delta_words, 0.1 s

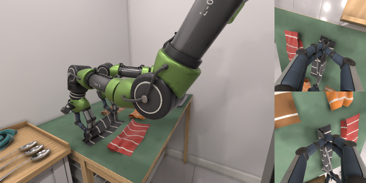R -157 284 678, 30 94 -14, 81 -33 -48, 0, tips 0 4 142, 12 20 146, -12 21 146. L -219 284 491, 30 94 -14, -88 33 34, 1, tips 0 19 144, 12 1 146, -12 0 146. Base. Camera 1127, -1 25 97, 100 4 0

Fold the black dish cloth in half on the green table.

R left 28 down 22 away 14 tipnear 1 tipright 2 open 1t500511494i500490497m500488496 L left 27 down 22 away 12 tipnear 1 tipright 2 close 1t500487495i500512494m500511495 B500500500
